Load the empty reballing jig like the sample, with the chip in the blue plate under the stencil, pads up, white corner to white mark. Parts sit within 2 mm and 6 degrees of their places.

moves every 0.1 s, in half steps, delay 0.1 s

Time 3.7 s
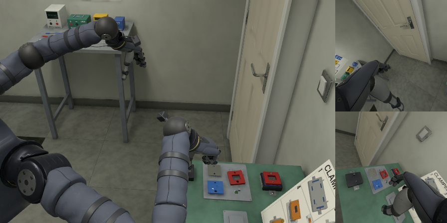C536 R528686431500600500588500547059t515511624i524583625m506586625r490540566l479539559e495652340 L469645515500600500446500416096t515512623i521394624m504394625r487393622l472396602e381626507

R547584543501548498500r500500501
R547584543501548498500t500498500e537404590
R545582542501548498500r499500500e534424611
R542578540501544498500e527444619
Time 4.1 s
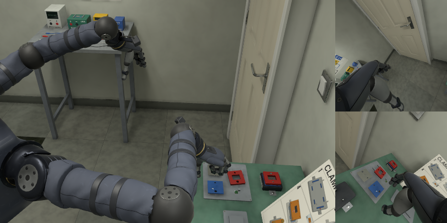C536 R536702439500600500598500518063t515508624i524586625m506586625r490540566l479539559e501636353 L469645515500600500446500416096t515512623i521394624m504394625r487393622l472396602e381626507

R536564534501536498500e517458608
R526544524503526499500e508474583
R513524514503516499500e503484552 L498498499
R504510505
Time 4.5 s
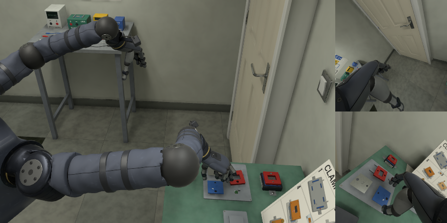C536 R543714445500600500600500494063t515508624i524586625m506586625r490540566l479539559e505627375 L469645515500600500446500416096t515512623i521394624m504394625r487393622l472396602e381626507

hold
hold
hold
hold
hold
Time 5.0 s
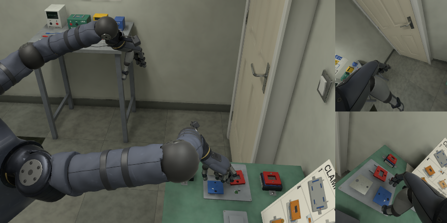C536 R544715445501600501600499493063t515508624i524586625m506586625r490540566l479539559e505626377 L469645515500600500446500416096t515512623i521394624m504394625r487393622l472396602e381626507

hold
R500504500
R500512500498500499500e499494513
R500522500e499490522
R500530500e500494525
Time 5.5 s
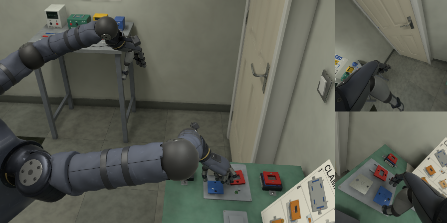C536 R544717445501600500600499493063t515508624i524586625m506586625r490540566l479539559e505625380 L469645515500600500446500416096t515512623i521394624m504394625r487393622l472396602e381626507

R499534497
R499530497e502504522
R499524497e499496522
R500516500e499496522
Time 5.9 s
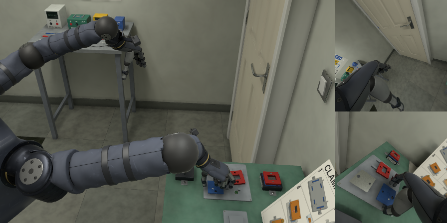C536 R544724445501600500600499493063t515508624i524586625m506586625r490540566l479539559e505625385 L469645515500600500446500416096t515512623i521394624m504394625r487393622l472396602e381626507

R499508502
R499504502
hold
hold
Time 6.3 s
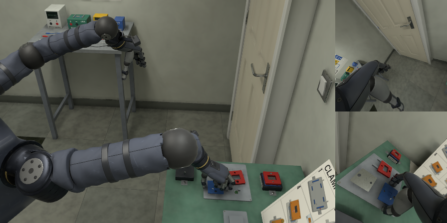C536 R544725445501600500600499493063t515508624i524586625m506586625r490540566l479539559e505625386 L469645515500600500446500416096t515512623i521394624m504394625r487393622l472396602e381626507

Rt500505500i500495500m500496500
Rm500495500
Rt500505500i500495500m500495500
Rt500505500i500495500m500495500
Rt500499500i500495500m500495500
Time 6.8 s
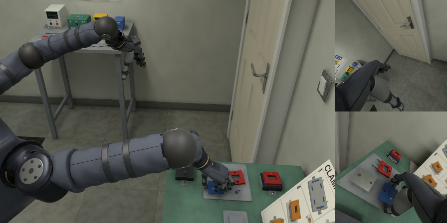C536 R544725445501600500600499493055t515512624i524581625m506581625r490540566l479539559e505625386 L469645515500600500446500416096t515512623i521394624m504394625r487393622l472396602e381626507

Rt500501500i500499500m500499500
Rt500506500i500499500m500499500r500500498l500500499
Rt501510500r500500497l500500497
Ri499497500m500497499
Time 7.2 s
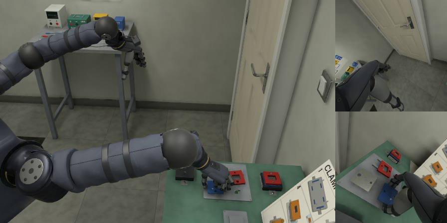C536 R544725445501600500600499493054t515511624i524580625m506580626r490540566l479539559e505625386 L469645515500600500446500416096t515512623i521394624m504394625r487393622l472396602e381626507

Ri499496500m500496499r500500497l501500497
Rt500507499i499495500m500495499r500500497
Rl501501498
Rr500500497l500501498
hold
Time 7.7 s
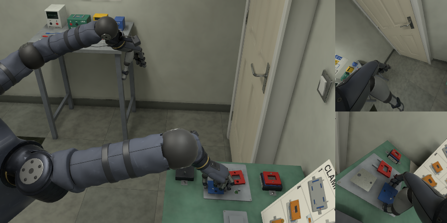C536 R544725445501600500600499493052t515513624i523580626m506580625r490540561l479539555e505625386 L469645515500600500446500416096t515512623i521394624m504394625r487393622l472396602e381626507

R500494500
R500488500r500501498l500501498
R498476499
R498466499
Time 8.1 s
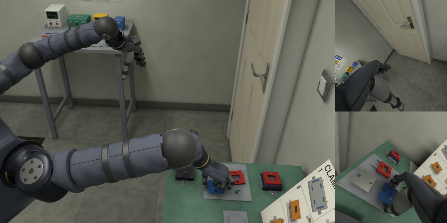C536 R544724445501600500600499493052t515513624i523580626m506580625r490540559l478541553e505624385 L469645515500600500446500416096t515512623i521394624m504394625r487393622l472396602e381626507

R500460500i500496499r500502499
R500462500
R500472500
R500484500
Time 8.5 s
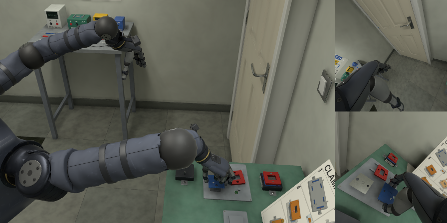C536 R544716445501600500600499493052t515513624i524580625m506580625r490542557l478541552e504621382 L469645515500600500446500416096t515512623i521394624m504394625r487393622l472396602e381626507

R500492500
hold
hold
hold
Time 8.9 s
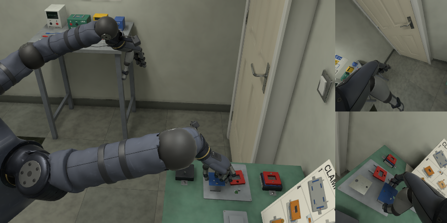C536 R544714445501600500600499493052t515513624i524580625m506580625r490542557l478541552e503621381 L469645515500600500446500416096t515512623i521394624m504394625r487393622l472396602e381626507

R500500496 B500500501
R500500491 L496500502 B500500504
R501498489500502500500 L493500505500498500500 B501500508
R501498487 L488500509 B501500512
R501500482498504499500 L485500514500496500500 B502500516
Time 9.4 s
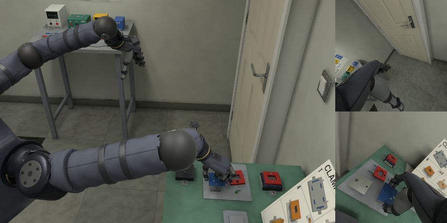C536 R544714445501600500600499493052t515513624i524580625m506580625r490542557l478541552e504621381 L467645516500600500447500415096t515512623i521394624m504394625r487393622l472396602e380626508

R503500476498504499500 L483500513 B502500519
R505498468500506500500 L487500511500496500500 B502500521
R508498460500506500500 L489500507 B502500522
R510500452500506500500 L493498503 B502500521
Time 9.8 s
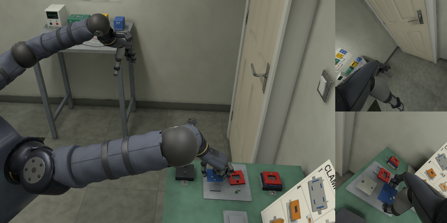C536 R542714450501600500600499495052t515513624i524580625m506580625r490542557l478541552e505622384 L457645526500600500455500411096t515512623i521394624m504394625r487393622l472396602e370627511

R510500449500508500500 B502500521
R510500451500508500500 B502500519
R511500454500508500500 L502500497 B501500517
R511500456499506502500 L506500495500502500500 B501500514
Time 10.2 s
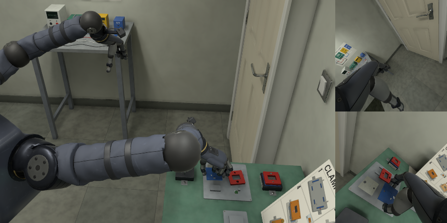C536 R542714451501600500600499496052t515513624i524580625m506580625r490542557l478541552e506625383 L450645531500600500460500408096t515512623i521394624m504394625r487393622l472396602e365627512

R507500460499506502500e496512462 L510498493 B501500510
R507500468500506500500 L515498491500502500500 B501500505
R508500473498504499500 L516500490500504500500
R506500477498504499500 L516500490500504500500
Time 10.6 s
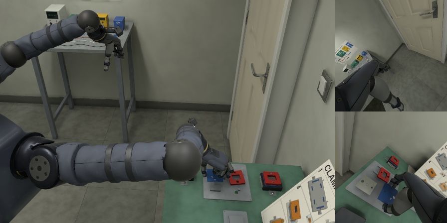C536 R543714448501600500600499494052t515513624i524580625m506580625r490542557l478541552e507629378 L448645533500600500462500408096t515512623i521394624m504394625r487393622l472396602e364627511

R502500484 L512500492
R502500491 L507500495500502500500
hold
L499500502
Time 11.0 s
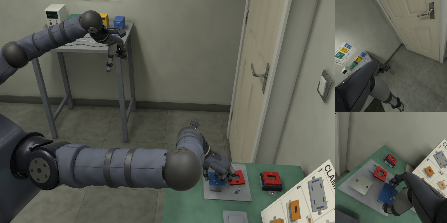C536 R544714445501600499600499493052t515513624i524580625m506580625r490542557l478541552e506631375 L451645531500600500460500408096t515512623i521394624m504394625r487393622l472396602e366626510

hold
hold
hold
L500502500
R500498500e498508496 L500508500e500508500
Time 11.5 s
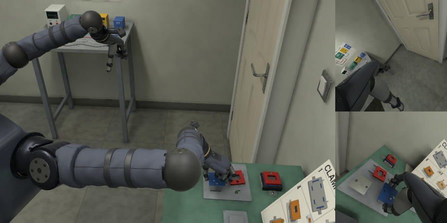C536 R544714445501600499600499493052t515513624i524580625m506580625r490542557l478541552e506631375 L451645531500600500460500409096t515512623i521394624m504394625r487393622l472396602e366627510

Re496514492 L500516500e500516500
Re496520489 L498522499e500524500
Re496522489 L498526499e500528500
Re495524491 L499532502e500534500
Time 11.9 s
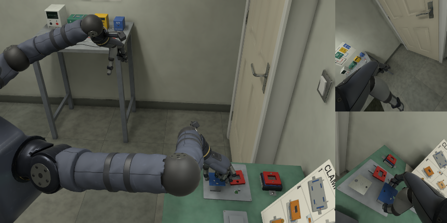C536 R544714445501600499600499493052t515513624i524580625m506580625r490542557l478541552e506633374 L451649531500600500460500409096t515512623i521394624m504394625r487393622l472396602e366630510

Re495524491 L499538502e500538500
Re495524491 L500540500e500540500
Re493522492 L500540500e500540500
Re492522494 L500540500e500540500
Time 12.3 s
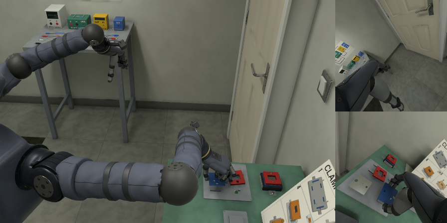C536 R544714445501600499600499493052t515513624i524580625m506580625r490542557l478541552e504640371 L451658531500600500460500409096t515512623i521394624m504394625r487393622l472396602e366640510

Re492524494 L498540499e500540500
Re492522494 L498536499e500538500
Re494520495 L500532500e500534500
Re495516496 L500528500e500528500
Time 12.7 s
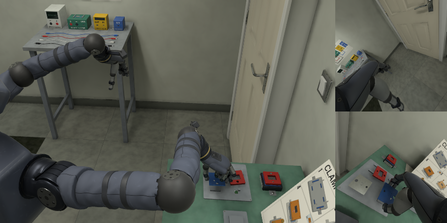C536 R544714445501600499600499493052t515513624i524580625m506580625r490542557l478541552e503644370 L451665531500600500460500409096t515512623i521394624m504394625r487393622l472396602e365646510

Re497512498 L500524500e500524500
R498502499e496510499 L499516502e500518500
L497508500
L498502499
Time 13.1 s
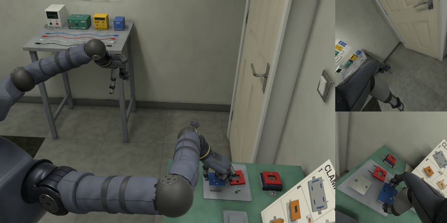C536 R544714445501600499600499493047t515516624i523578625m506578625r490542557l478541552e502647369 L451670531500600500460500409096t515512623i521394624m504394625r487393622l472396602e366652510

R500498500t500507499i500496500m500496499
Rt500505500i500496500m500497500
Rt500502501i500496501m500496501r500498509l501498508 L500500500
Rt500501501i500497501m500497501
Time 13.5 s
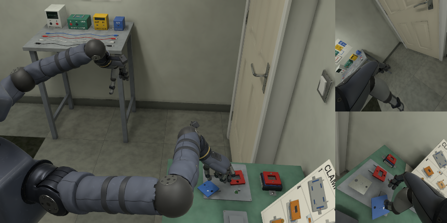C536 R544714445501600499600499493036t515523624i523573625m506574625r490542558l478541552e502646369 L451669531500600500460500409096t515512623i521394624m504394625r487393622l472396602e366651510

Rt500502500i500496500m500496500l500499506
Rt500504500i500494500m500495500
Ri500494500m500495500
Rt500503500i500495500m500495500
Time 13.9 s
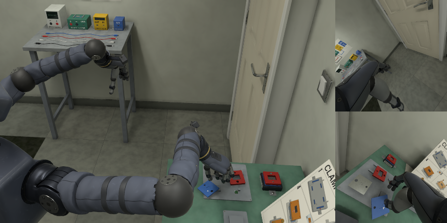C536 R544714445501600499600499493029t515525624i523568625m506569625r490540566l479539559e502646370 L451669531500600500460500409096t515512623i521394624m504394625r487393622l472396602e366651510

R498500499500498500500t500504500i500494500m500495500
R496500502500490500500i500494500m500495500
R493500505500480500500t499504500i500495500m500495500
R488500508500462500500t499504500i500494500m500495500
